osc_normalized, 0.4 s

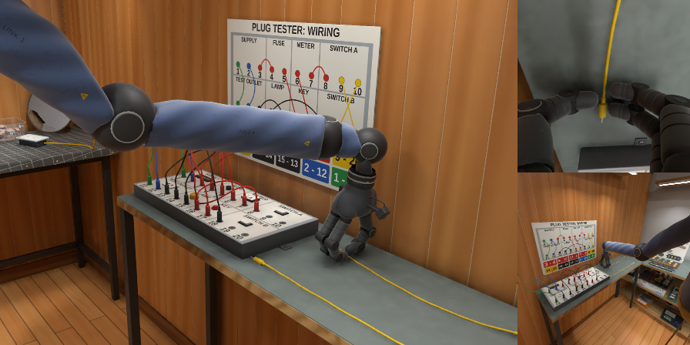R 965 -277 4, -8 13 -99, -99 -12 6, 13, tips 0 -19 158, 15 16 159, -15 17 160. Base. Camera 244 -1148 546, 47 83 -30, 87 -49 1

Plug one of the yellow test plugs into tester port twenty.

[-0.006, 0.008, -0.010, 0.000, 0.000, 0.000, 0.82, 0.000, 0.000, 0.000, 0.000, 0.000, 0.000, 0.000, 0.000, 0.000, 0.000, 0.000, 0.000]
